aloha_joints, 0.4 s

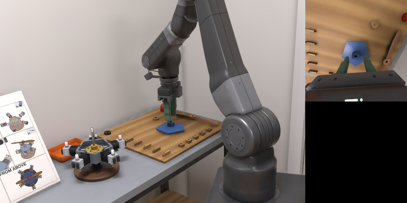R joints 36 33 95 0 52 -29, 380 -315 887, 0 0 -100, -12 -99 0, 44. Torso joints 405. Base. Camera -26 988 1424, 32 -89 -33, -94 -32 -6
[0.631, 0.574, 1.665, 0.001, 0.901, -0.508, 0.40, 0.405, 0.000, 0.000, 0.000]

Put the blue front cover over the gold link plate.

[0.627, 0.574, 1.668, -0.002, 0.897, -0.502, 0.40, 0.405, 0.000, 0.000, 0.000]
